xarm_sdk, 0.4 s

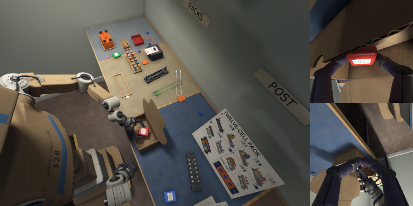R 338 -157 991, 27 40 -87, -83 56 0, 0, tips 0 -6 146, 0 8 146. L 485 17 895, 50 -35 -79, 57 82 0, 51, tips 0 35 146, 0 -33 146. Base. Camera 382 -319 1869, 24 44 -86, 90 -43 3
right.set_servo_cartesian([338.1, -156.8, 991.3, 179.9, 29.2, -124.3])
right.set_gripper_position(0)
right.move_thumb(0.0, -5.7, 145.6)
right.move_index(0.0, 7.9, 146.0)
left.set_servo_cartesian([484.9, 17.2, 894.8, -179.8, 37.7, 145.6])
left.set_gripper_position(344)
left.move_thumb(0.0, 34.7, 145.9)
left.move_index(0.0, -32.9, 146.4)
base.move(0.0, 0.0, 0.0)

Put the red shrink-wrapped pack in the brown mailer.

right.set_servo_cartesian([338.1, -157.0, 991.2, 179.8, 29.3, -124.3])
right.move_thumb(0.0, -3.6, 144.7)
right.move_index(0.0, 4.4, 144.5)
left.set_servo_cartesian([484.4, 18.1, 871.0, -179.7, 37.9, 145.5])
left.set_gripper_position(246)
left.move_thumb(0.0, 16.6, 141.8)
left.move_index(0.0, -6.8, 139.4)
base.move(0.1, -0.1, 0.0)
